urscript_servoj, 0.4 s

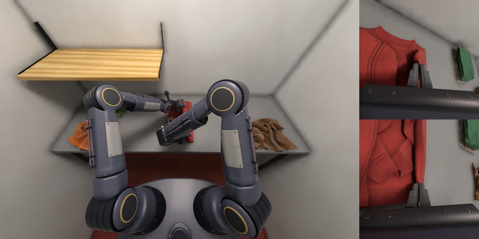R joints -32 55 15 112 -78 74 89, 416 -49 840, 45 -51 -73, 8 -79 60, 2. L joints -2 57 14 87 -33 -4 38, 655 -26 852, 60 -53 -60, -11 -79 60, 4. Torso joints 462. Base. Head 0 52. Camera 49 1 1468, 61 0 -79, 0 -100 0
servoj([-0.5522, 0.9539, 0.2691, 1.9461, -1.3541, 1.2935, 1.5586]) # right
rq_move(249) # right
servoj([-0.0392, 0.9983, 0.2442, 1.5150, -0.5678, -0.0630, 0.6716]) # left
rq_move(245) # left
set_torso([0.462])
set_base([0.000, 0.000, 0.0000])
set_head([-0.0004, 0.9082])

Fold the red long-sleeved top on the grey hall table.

servoj([-0.5990, 1.0450, 0.2378, 1.8812, -1.3390, 1.3715, 1.5360]) # right
rq_move(255) # right
servoj([0.1421, 1.0719, 0.4115, 1.5275, -0.6475, -0.1196, 0.6322]) # left
rq_move(241) # left
set_base([0.000, 0.000, 0.0001])
set_head([0.0023, 0.9064])
